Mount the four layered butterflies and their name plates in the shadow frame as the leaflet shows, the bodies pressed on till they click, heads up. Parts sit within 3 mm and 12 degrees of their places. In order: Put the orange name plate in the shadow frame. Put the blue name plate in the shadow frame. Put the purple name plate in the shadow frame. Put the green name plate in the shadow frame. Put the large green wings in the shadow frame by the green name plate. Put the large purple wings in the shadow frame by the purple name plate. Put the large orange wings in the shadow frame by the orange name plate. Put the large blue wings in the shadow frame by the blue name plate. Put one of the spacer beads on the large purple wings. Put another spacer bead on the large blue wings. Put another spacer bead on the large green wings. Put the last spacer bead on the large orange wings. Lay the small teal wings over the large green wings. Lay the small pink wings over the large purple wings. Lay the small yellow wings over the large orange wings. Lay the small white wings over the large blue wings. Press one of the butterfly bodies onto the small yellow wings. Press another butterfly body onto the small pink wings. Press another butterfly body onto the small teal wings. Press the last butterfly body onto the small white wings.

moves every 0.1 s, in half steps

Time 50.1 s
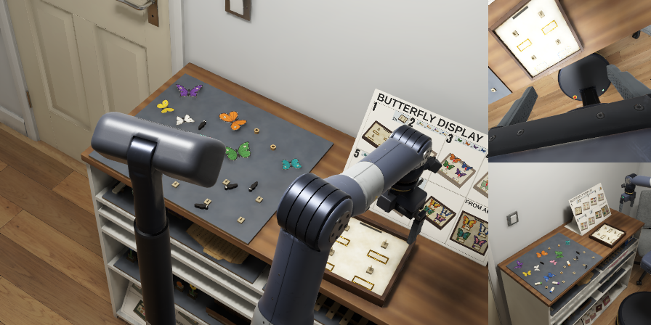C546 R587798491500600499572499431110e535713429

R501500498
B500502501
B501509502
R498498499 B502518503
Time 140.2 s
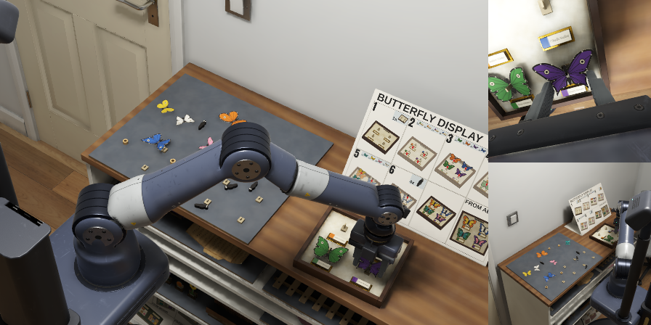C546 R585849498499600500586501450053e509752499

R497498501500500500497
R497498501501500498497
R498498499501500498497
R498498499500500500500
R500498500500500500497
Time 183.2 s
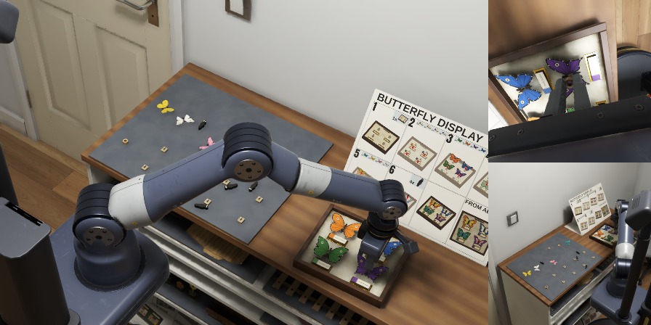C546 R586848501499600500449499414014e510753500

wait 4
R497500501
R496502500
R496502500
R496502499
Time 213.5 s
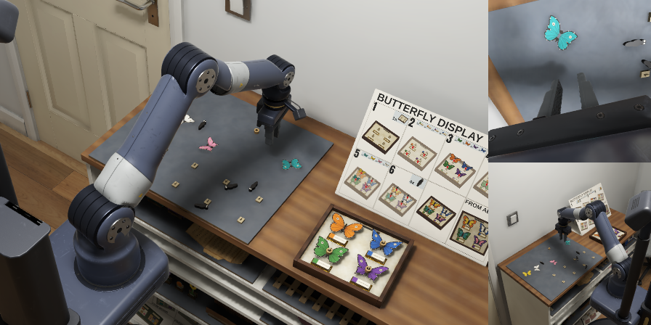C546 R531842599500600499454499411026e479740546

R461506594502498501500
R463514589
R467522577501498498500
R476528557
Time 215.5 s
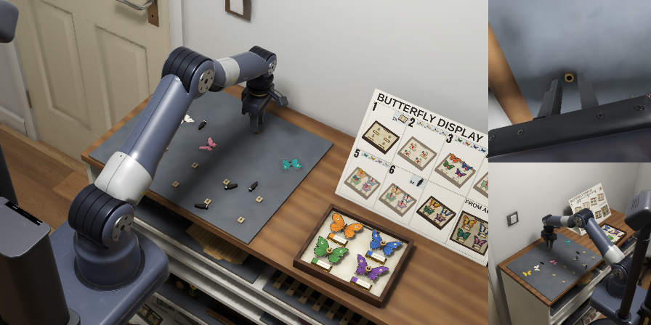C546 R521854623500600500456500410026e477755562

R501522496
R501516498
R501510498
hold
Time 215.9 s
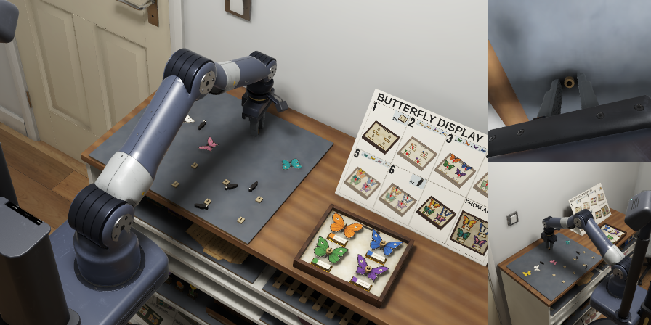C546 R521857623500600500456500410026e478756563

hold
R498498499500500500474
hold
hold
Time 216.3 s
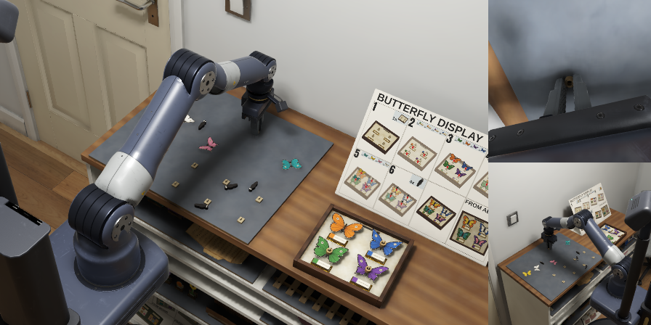C546 R521857623500600500456500410014e478757563

hold
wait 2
R501490498
R501478496
R505460487
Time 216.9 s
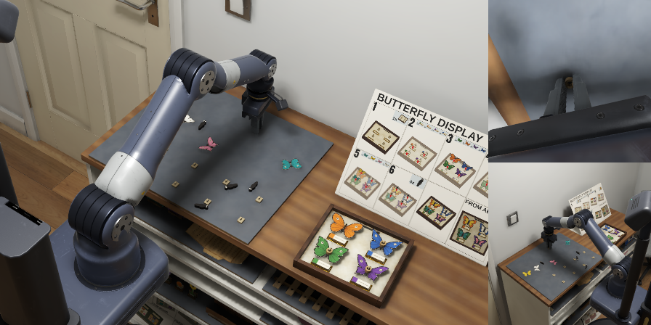C546 R521855623500600500456500410014e478755562

R512448475
R527446453
R540456432
R549468418500502500500
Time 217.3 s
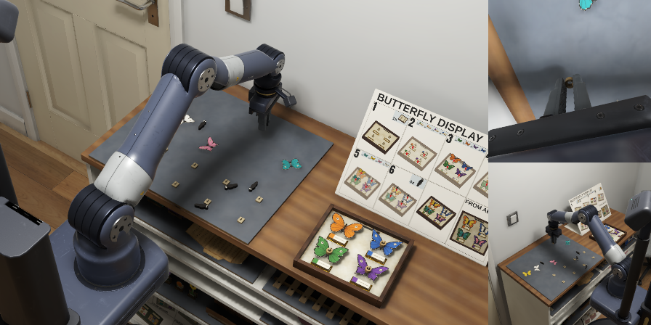C546 R527845613500600500456500410014e479747555

R553480413
R555488410500502500500
R555494410500502500500
R553496409498502499500
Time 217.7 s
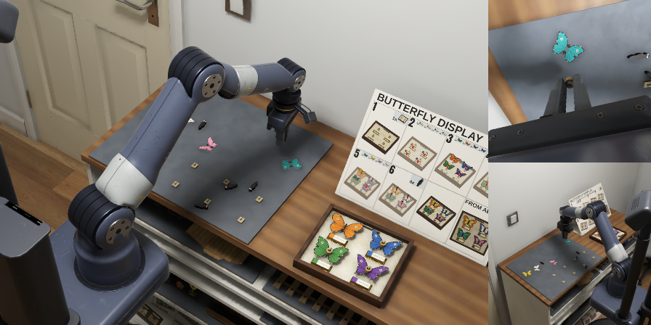C546 R538842594500600500454500411014e483742544

R553498409498502499500
R555498410498504499500
R554498412
R552498411500502500500
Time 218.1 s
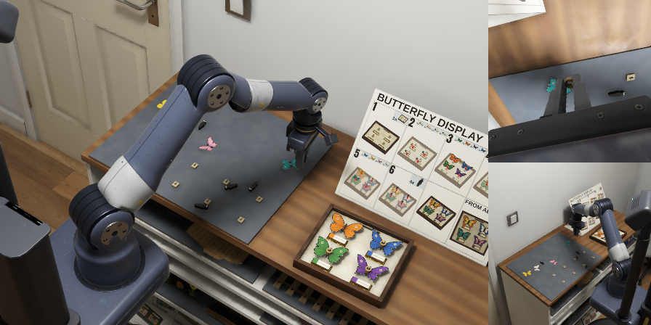C546 R550842575500600500453499412014e489740535

R552498411500502500500
R555498410
R551500413498502499500
R552502411
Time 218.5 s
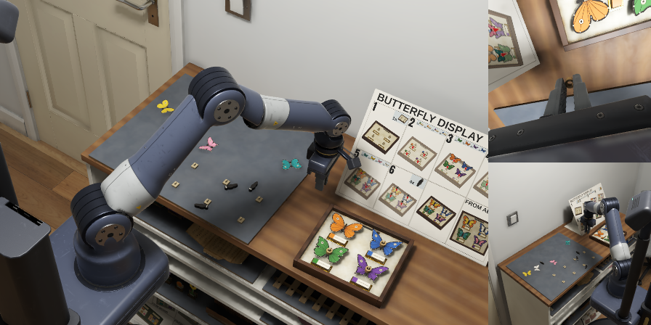C546 R562842555499600499451499413014e495741526

R553502413501502498500
R549508418500502500500
R540512432
R528518451
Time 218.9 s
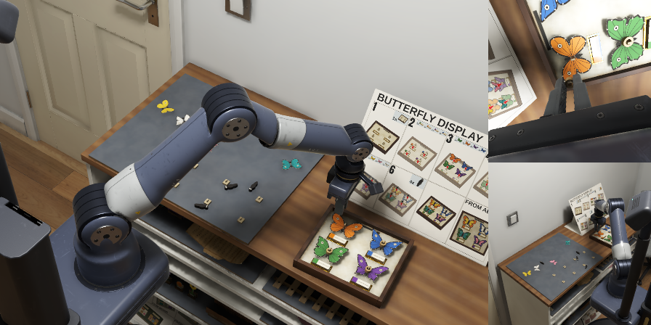C546 R573844537499600500450499413014e501744518

R518520471
R508516484
R502512494
hold
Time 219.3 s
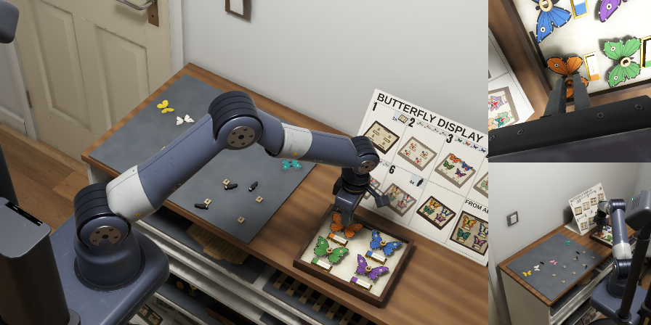C546 R575848533499600499450499413014e504747516

hold
R498498499501502498500
hold
R498498499500500500500
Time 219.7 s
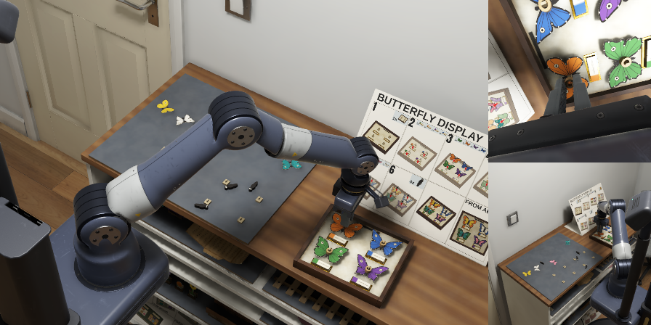C546 R575848533500600500450500414014e504747516

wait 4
R497498501
hold
R497498501
hold
hold
hold
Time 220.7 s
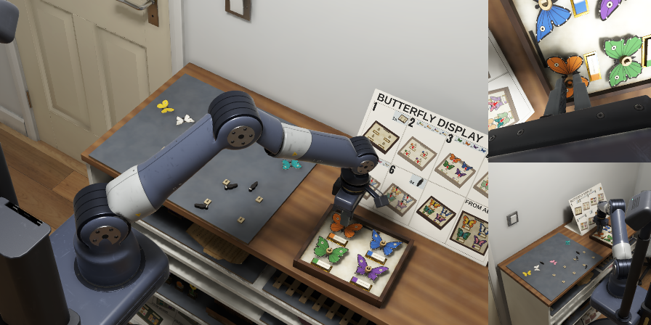C546 R575848534500600499450499413014e504747516

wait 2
R498500499
R499504497
R499506497
R498506499
R498504499
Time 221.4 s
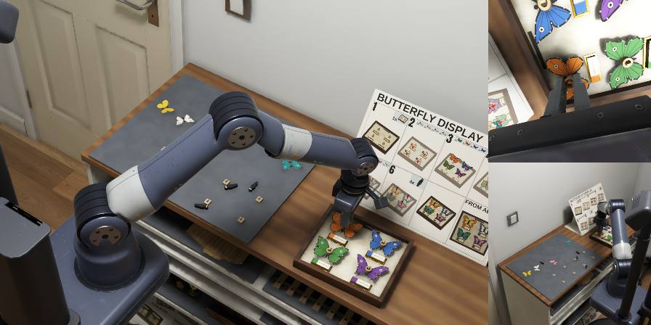C546 R575849533500600499450499413014e504748516

R498502499
R498504499
R498508499
R498508499
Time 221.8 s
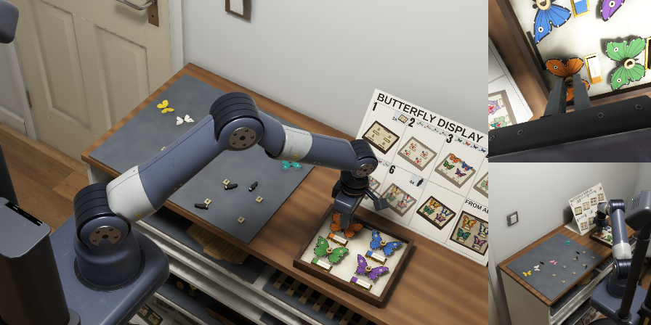C546 R575851533500600499450499413014e504748516

R498508499
R498508499
R498508499
R498506499
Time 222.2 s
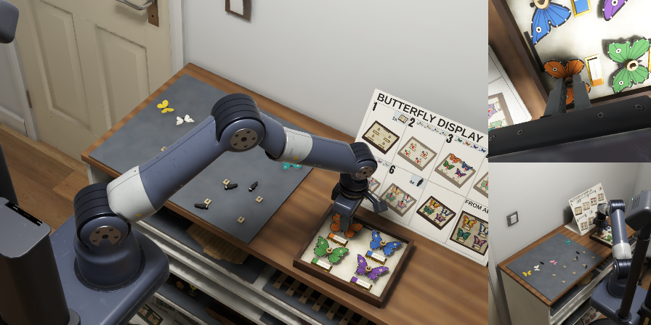C546 R575853533500600499450499413014e505749517

hold
hold
R498500499500500500510
R498500499500500500507
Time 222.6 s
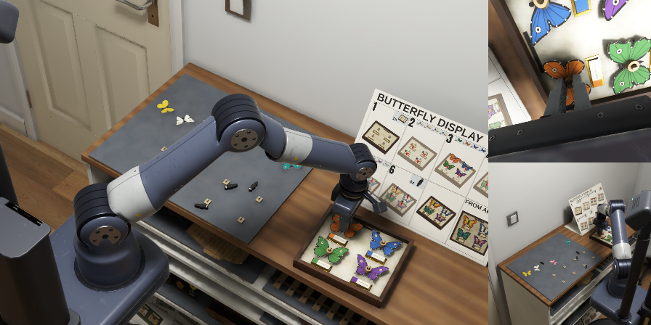C546 R575853533500600499450499413015e505749517

hold
hold
R500496500
R500486500
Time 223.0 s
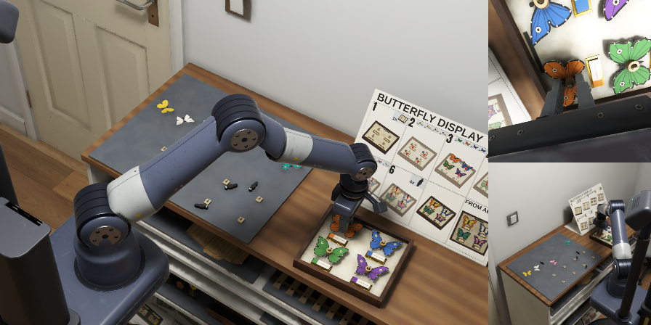C546 R575853533500600499450499413021e505749517

R497476501500500500538
R490464515500502500500
R481458533500508500500
R467462556500518500500
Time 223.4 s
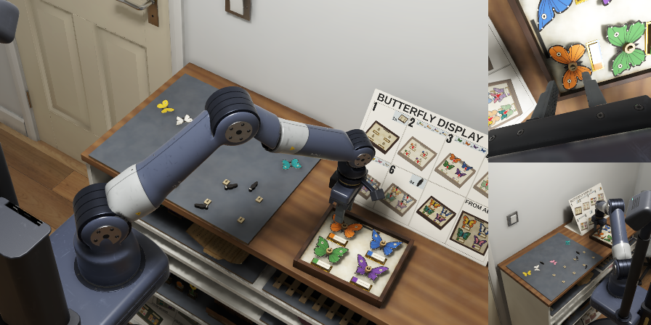C546 R573845539500600499446499416044e502746518

R459474572500530500500
R455482581500536500500
R454488585500536500500
R452494584502536501500
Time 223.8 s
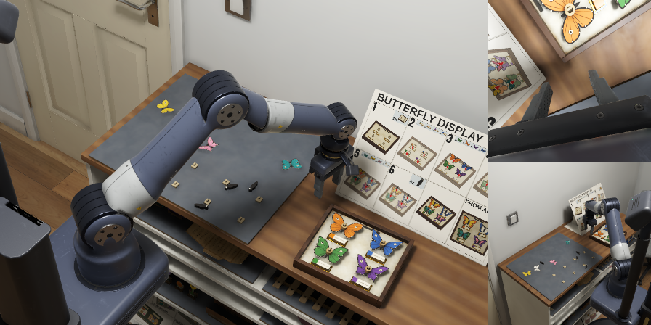C546 R563842557500600499426499433059e496742526

R455498583502538501500
R455498583500538500500
R453500587500538500500
R454502585503536499500
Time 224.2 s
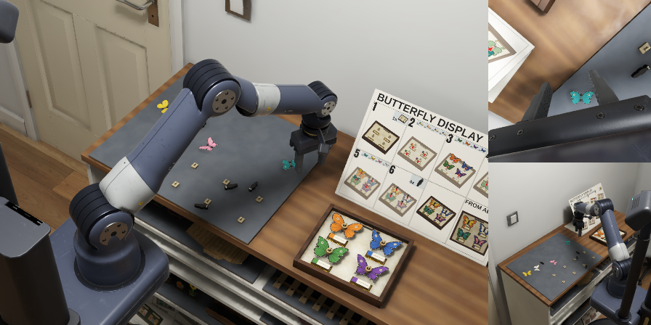C546 R553842576500600499410500457059e491742535

R455508583503536499500
R457516576502534501500
R463524567502530501500
R474530545502520501500
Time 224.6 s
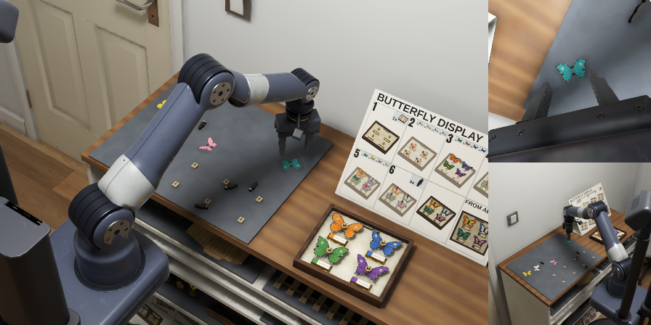C546 R545847592500600500402500480059e488746544

R485532526
R494526509500502500500
R497516501
hold
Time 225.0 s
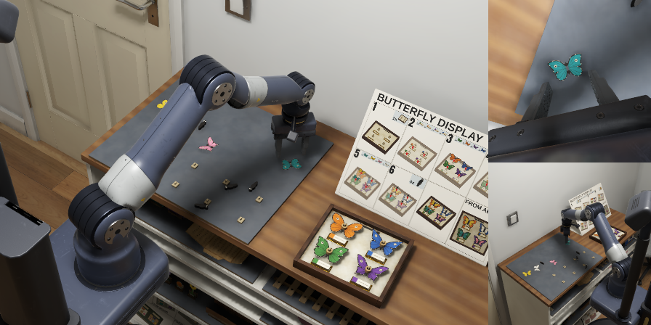C546 R544852595500600500402500482059e489749547

hold
hold
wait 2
R501498496
hold
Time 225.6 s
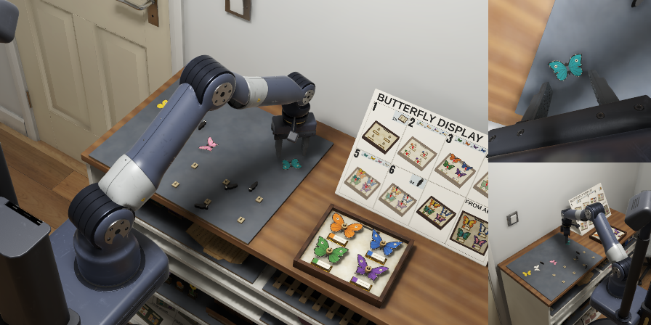C546 R544852594500600500402500482059e489749547

hold
hold
R498506499
R497516497
R497524497
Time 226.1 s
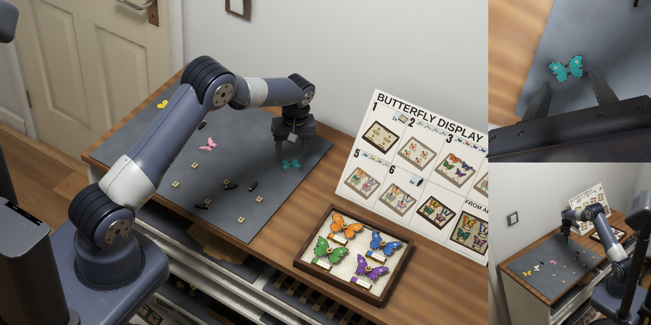C546 R544854594500600500402500482059e489750547

R499526497500502500500
R498520499
R500512500
hold
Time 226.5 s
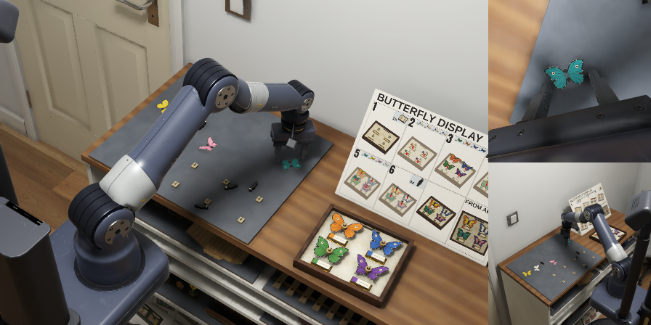C546 R544858594500600500402500483059e490752549

R499500497
R499498497500500500497
R499498497500500500497
R498498499500500500497
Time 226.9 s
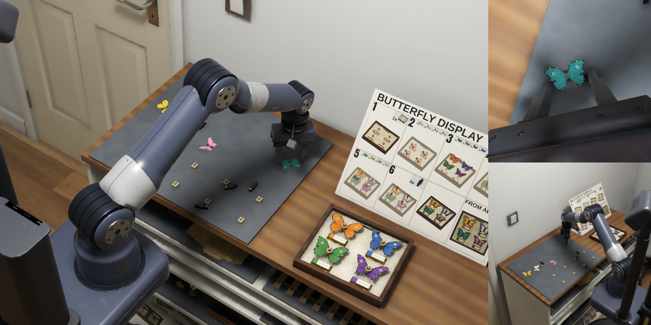C546 R544859594500600499402500483056e490752549

hold
R499498497503500499497
hold
R501498498500500500497
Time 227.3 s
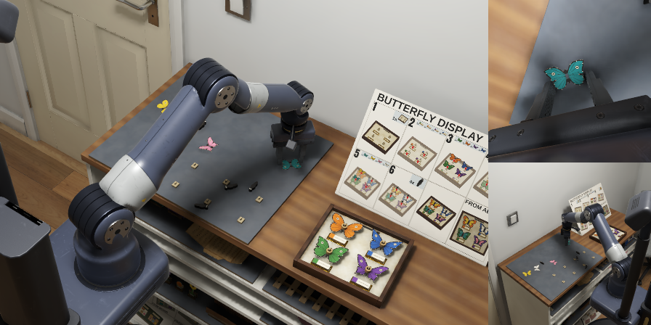C546 R544859594500600500402500483049e490752548

hold
R498500499500500500497
hold
R499498497500500500497
R499498497500500500497
R499498497500500500497
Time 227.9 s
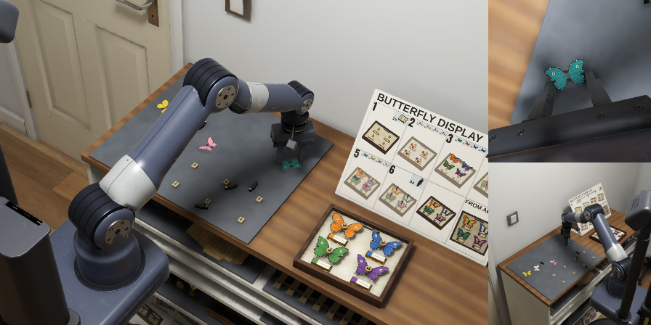C546 R544859594500600500402500483047e490752548

R498498499500500500497
R498498499500500500497
R499500497500500500497
R499500497500500500497
R499500497500500500497
R499500497500500500497
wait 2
R499490497
R500478496500498500497
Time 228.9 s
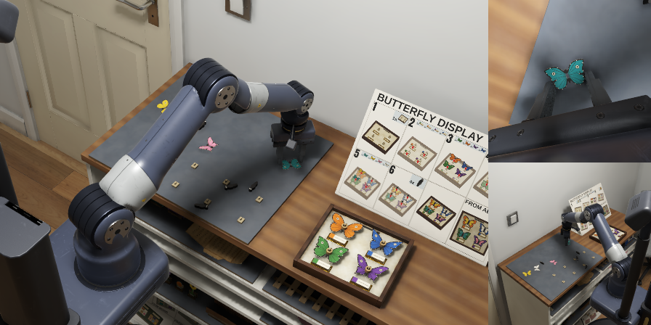C546 R544858594500600500402500483047e490752548

R501456486500492500497
R505444472500484500497
R510446452500464500497
R515456435499442502500
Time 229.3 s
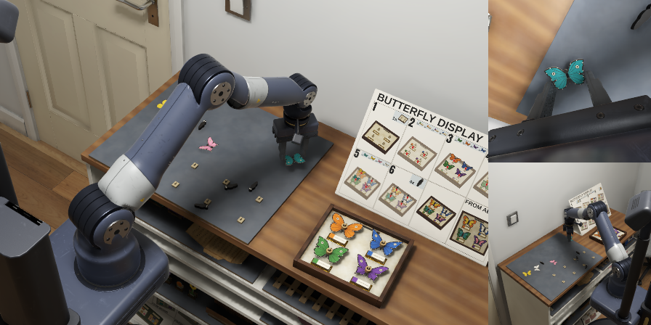C546 R545848588500600500405500468047e488745543

R517468425499432502500
R517480423498432499500
R517486423498430499500
R517490423499430502500
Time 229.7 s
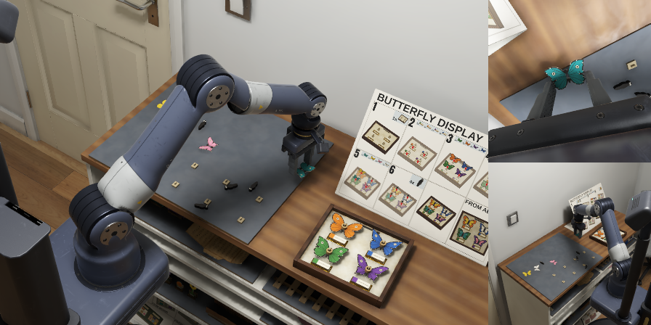C546 R549843572500600499434499425047e488739534

R516494420499432502500
R516498420499432502500
R517500423497430501500
R517498423498430499500
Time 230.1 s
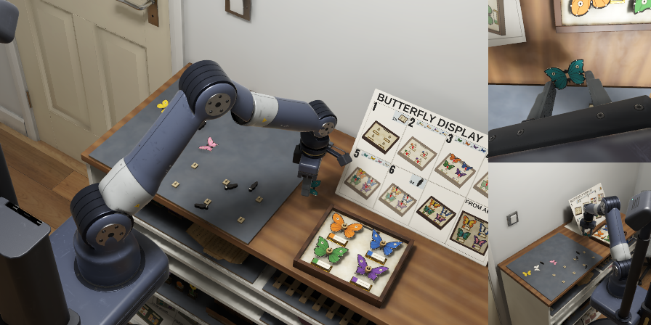C546 R552842555498600498481498402047e490736525

R516498420500430500500
R518498421499432502500
R518500421499430502500
R516500420499430502500
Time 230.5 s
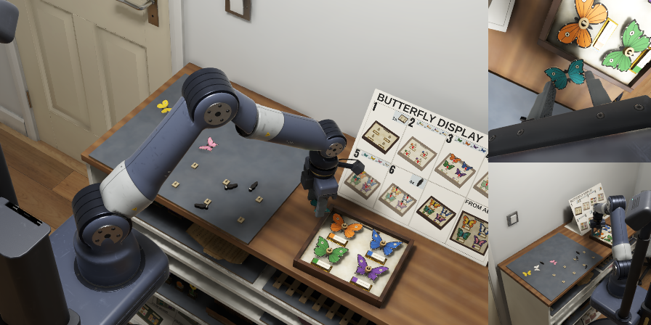C546 R556842538498600498533499406047e491735517

R516500420499430502500
R517502423499430502500
R517508425499436502500
R514514430499446502500
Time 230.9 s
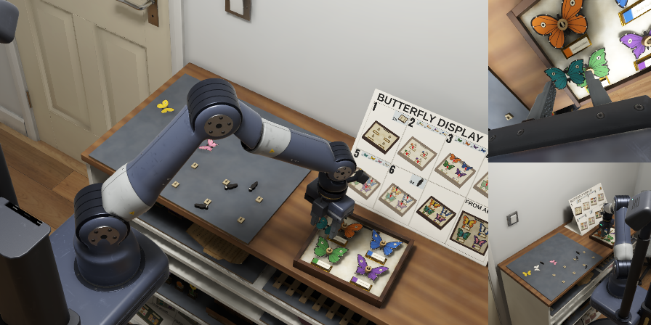C546 R560843520497600497575500434047e494735510

R511520444500464500500
R508524462500482500500
R505520483
R500514494
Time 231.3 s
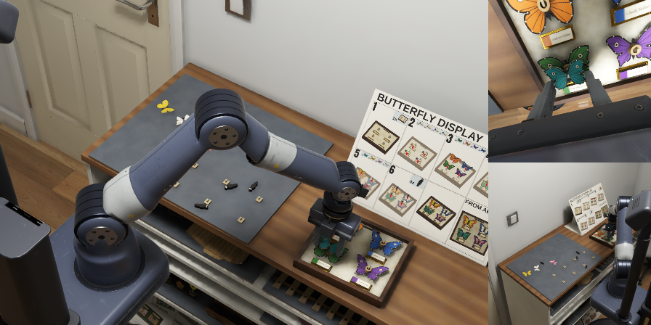C546 R562848512497600497586501449047e497737506

R498508499
hold
hold
hold
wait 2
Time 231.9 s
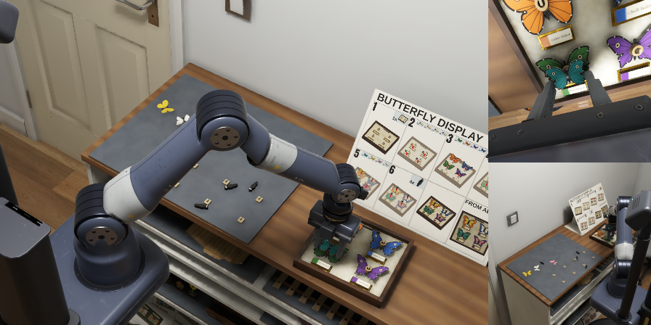C546 R562849512497600497586501448047e497738506

R499496502
hold
R497498501
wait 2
R500498500500500500497
hold
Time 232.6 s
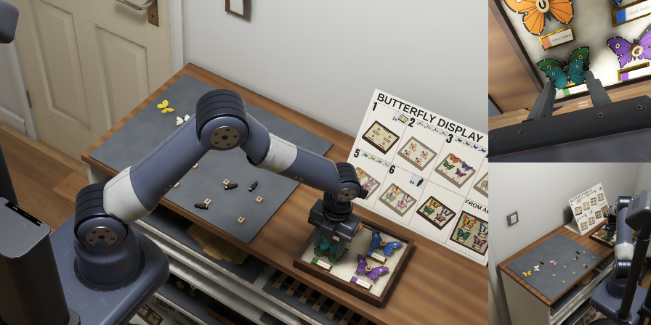C546 R562849512497600497586501448047e497738506

R498500499
hold
R498498499500500500497
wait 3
R498500499
R498504499
R498504499500500500497
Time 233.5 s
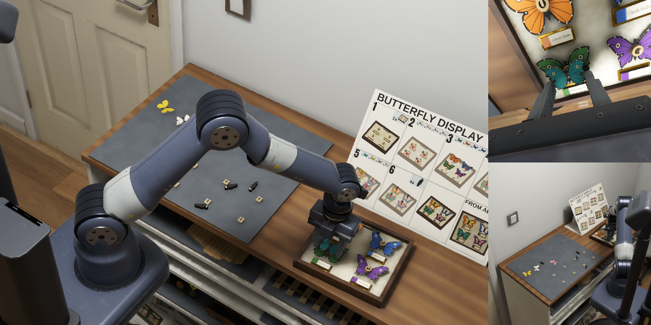C546 R562849512497600497586501448047e497738506

R500504500500500500497
R500504500
R500504500
R498502499
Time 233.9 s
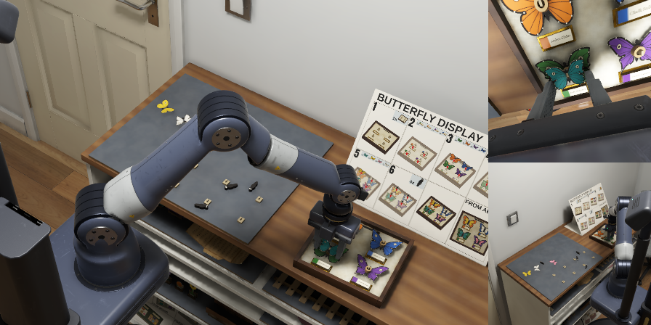C546 R562850512497600497586501448047e498738506

R498502499
R498504499
R498508499
R497506501
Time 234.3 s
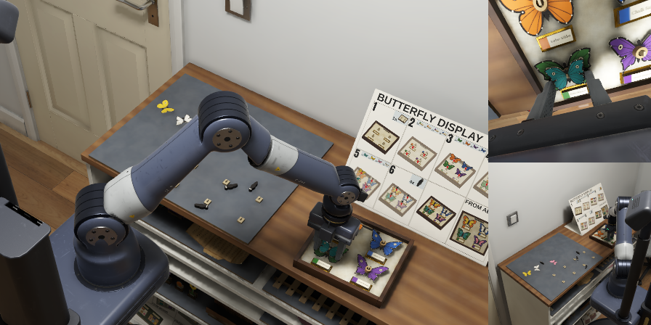C546 R562852512497600497586501448047e499739506

R497502501500500500497
R498500499
hold
hold
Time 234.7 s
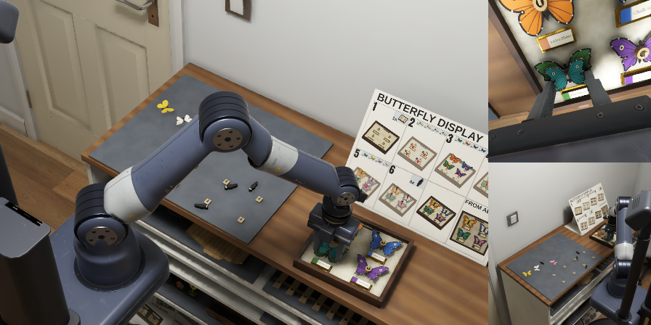C546 R562852512497600497586501448047e499739506

hold
hold
R500500500498500499510
R500500500498500499507
hold
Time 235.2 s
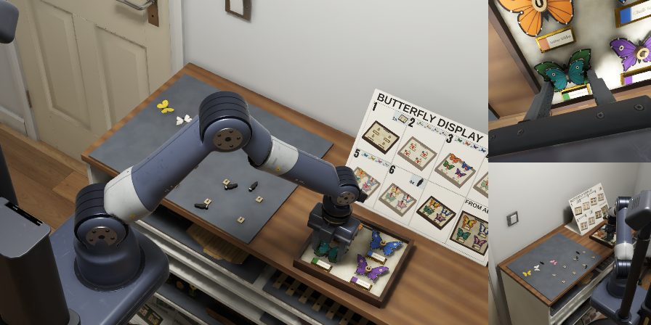C546 R562852512497600496586500448054e499739507

hold
R498492499
R497482501
R490472509500498500497
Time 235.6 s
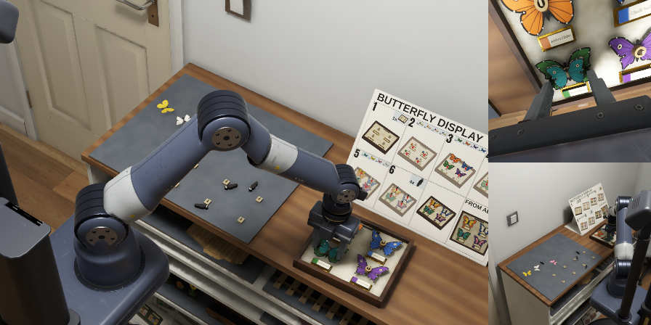C546 R562850512497600496586501449051e498738506

R479464526500496500497
R463466546502488501497
R450474562502478501500
R442482572500470500500
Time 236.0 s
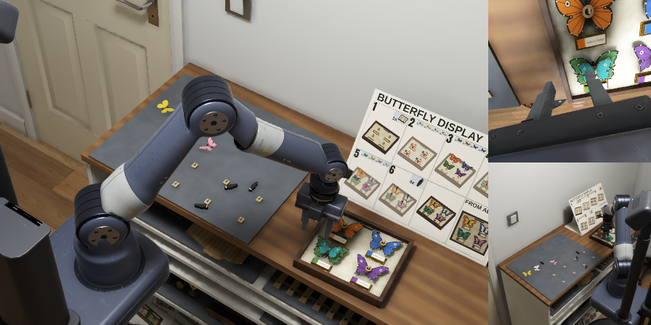C546 R555844521497600497590501457048e491733510

R442488572500464500500
R443494570502464501500
R443496570502464501500
R444498571502462501500
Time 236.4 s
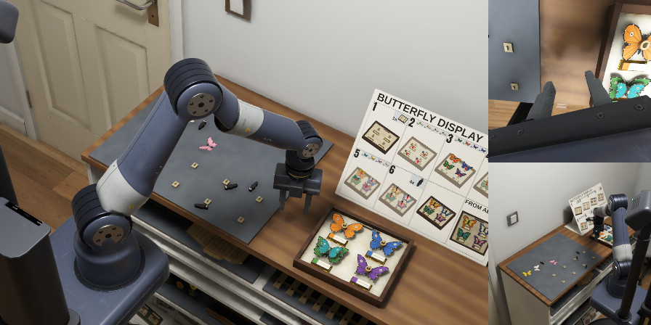C546 R541842539499600496599501487048e483728517

R444500571501462503500
R442498572502464501500
R443498570502464501500
R444500571502462501500
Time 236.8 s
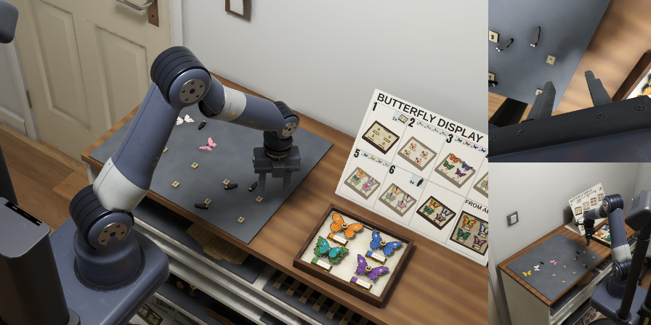C546 R530842553499600496599501512048e477726524

R444500572502462501500
R444498571502464501500
R443498570502464501500
R443500570502464501500
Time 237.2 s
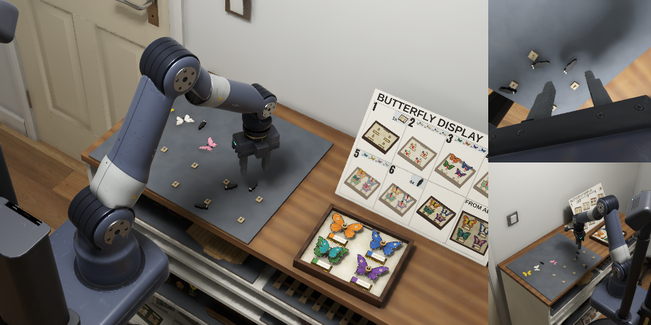C546 R516842571500600497591502542048e471726531

R444500572504462501500
R444498571504462501500
R445498569502464501500
R445502569502464501500
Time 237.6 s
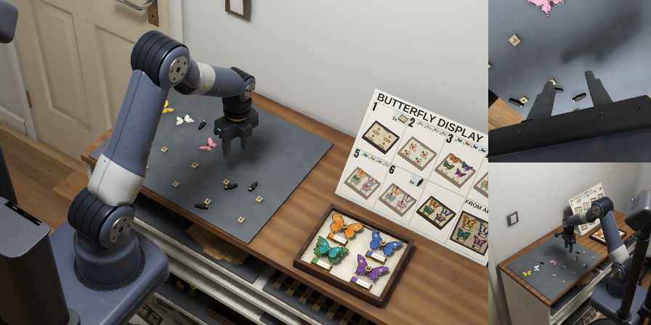C546 R504842587500600498575501566048e465727538

R444506572502462501500
R445512569503466499500
R447520565504472500500
R458528552504480501500
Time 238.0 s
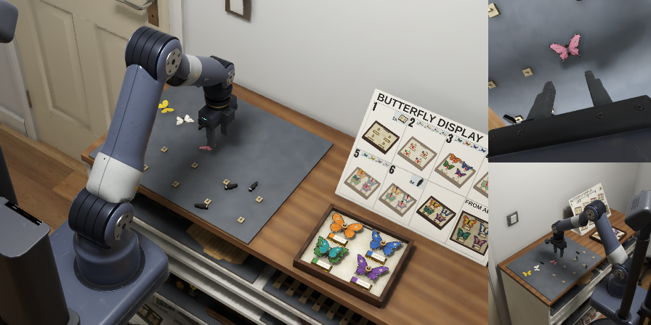C546 R493846603500600500557500582048e461730546

R474532533502490501500
R488528515500496500500
R496520505
R498512499
